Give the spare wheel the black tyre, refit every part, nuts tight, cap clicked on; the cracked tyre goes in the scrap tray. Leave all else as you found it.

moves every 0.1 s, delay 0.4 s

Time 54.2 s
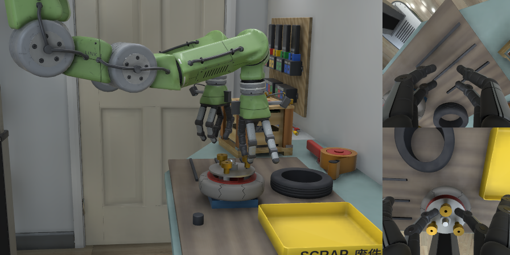C513 R541581524507600500504500400126t519401631i518604628m482525647r482476647e470526486 L520584580499600500564500577039t518528647i518473646m482473647r482527646e446537567

R492499494500562500500
R491499496500562500500
R490500499500563500500
R490500501500562500500
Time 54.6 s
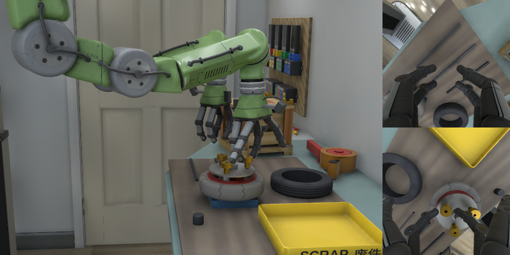C513 R540581520505600494424500435126t519401631i518604628m482525647r482476647e470528486 L520584580499600500564500577039t518528647i518473646m482473647r482527646e446537567

R491500502500562500500
R492499504500562501500
R493499506500563501500
R495499507500562500500
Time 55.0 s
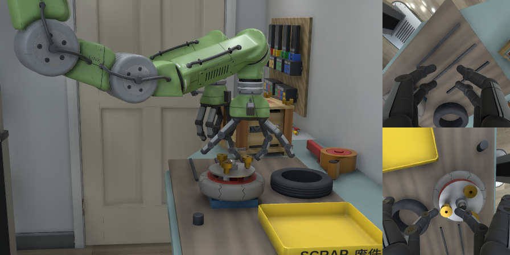C513 R536581519499600493402501518126t519401631i518604628m482525647r482476647e470531486 L520584580499600500564500577039t518528647i518473646m482473647r482527646e446537567

R496500507500562500500
R497499508500562500500
R500499508500563500500
R502499508500563500500
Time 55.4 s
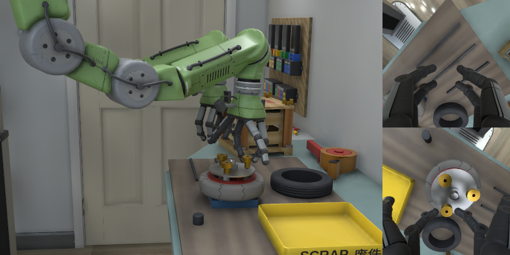C513 R533582522494600496453500588126t519401631i518604628m482525647r482476647e471534487 L520584580499600500564500577039t518528647i518473646m482473647r482527646e446537567

R504500506501562500500
R505501505501562500500
R505502503500558500500
R503501502500538500500
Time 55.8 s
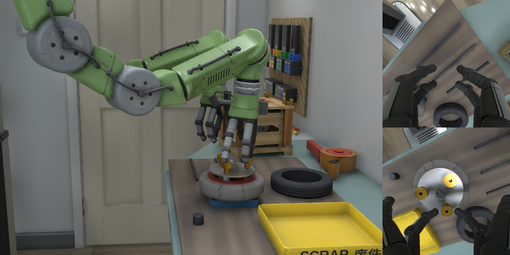C513 R533582525494600502539501592126t519401631i518604628m482525647r482476647e471537487 L520584580499600500564500577039t518528647i518473646m482473647r482527646e446537567

hold
Rr500498500
R499499499500500500500r500497500
Rr500496500
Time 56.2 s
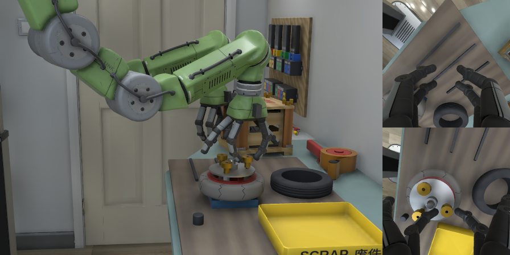C513 R536582528498600506595500533126t519401631i518604628m482525647r482476647e472540488 L520584580499600500564500577039t518528647i518473646m482473647r482527646e446537567

Rm500492500r500498501
Rr500506501
Rm500491500
Rm500493500r500506501
Rm500490499
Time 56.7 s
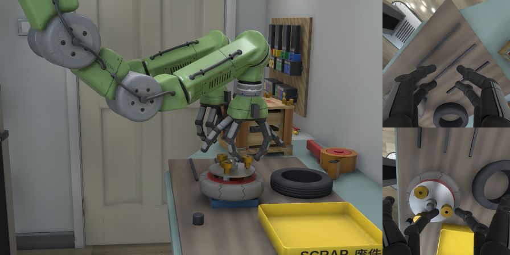C513 R536582528498600506596500527126t519401631i518604628m482525647r482476646e472540488 L520584580499600500564500577039t518528647i518473646m482473647r482527646e446537567

Rm500489498r500503500
Rm500487497
Rm500485495
Rm500486495
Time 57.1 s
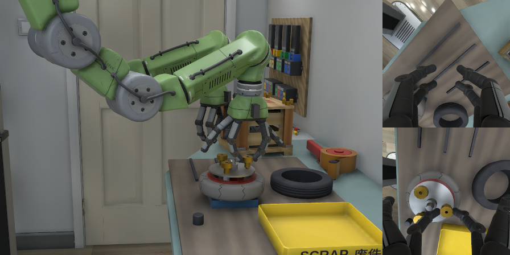C513 R536582528498600506596500527126t519401631i518604628m482519648r482480648e472540488 L520584580499600500564500577039t518528647i518473646m482473647r482527646e446537567

hold
Rm500487495
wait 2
R494501497500476500500
R492500496500451500500
R491500494500438500500
R492500492500437500500
R493500491500437500500
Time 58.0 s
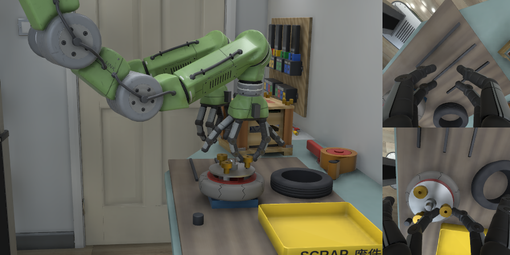C513 R536582528498600506596500527126t519401631i518604628m482517648r482479648e472540488 L520584580499600500564500577039t518528647i518473646m482473647r482527646e446537567

R495500490500437501500
R498500489500437501500
R500500489500437500500
R501500489500437500500
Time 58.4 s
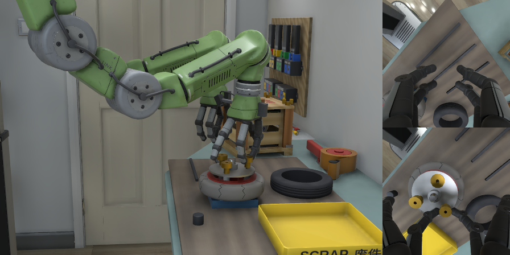C513 R534582526495600503549500587126t519401631i518604628m482516648r482479649e472539488 L520584580499600500564500577039t518528647i518473646m482473647r482527646e446537567

R503500490499437500500
R506500491499438500500
R507500493500438500500
R508499495500438500500
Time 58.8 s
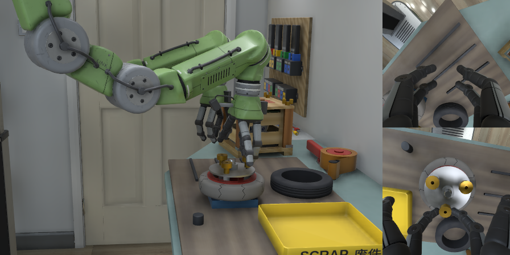C513 R533582523494600498463500593126t519401631i518604628m482516647r482479649e471536487 L520584580499600500564500577039t518528647i518473646m482473647r482527646e446537567

R509499497500437499500
R509500499500438499500
R508500501500438500500
R507499504500437500500
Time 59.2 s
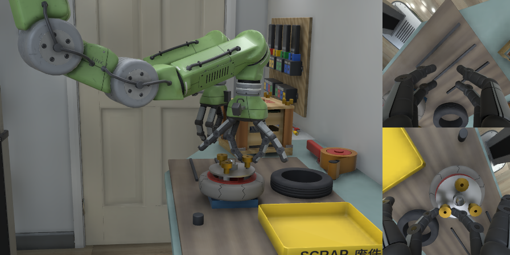C513 R535582520498600493404500529126t519401631i518604628m482515647r482478649e470533487 L520584580499600500564500577039t518528647i518473646m482473647r482527646e446537567

R506499506501437500500
R504499507501438500500
R502499508501438499500
R500499509500438499500
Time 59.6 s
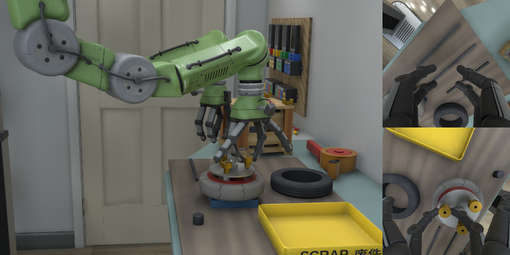C513 R539582520504600494418499443126t519401631i518604628m482515647r482478649e470531486 L520584580500600500564500577039t518528647i518473646m482473647r482527646e446537567

R498498509500438500500
R495498508500438500500
R495497507501441500500
R495497504501462500500
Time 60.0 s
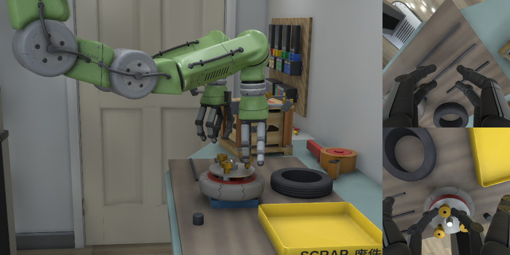C513 R541582523507600499493500400126t519401631i518604628m482515647r482477649e470529486 L520584580499600500564500577039t518528647i518473646m482473647r482527646e446537567

R497497501
R498498499500498500500
hold
hold
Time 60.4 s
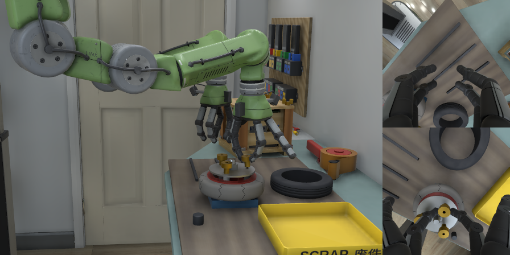C513 R540582526505600504572499431126t519401631i518604628m482514647r482477649e470526486 L520584580499600500564500577039t518528647i518473646m482473647r482527646e446537567

R499494500
R498488499500502500500
R496483494500508500500
R493482486500517500500
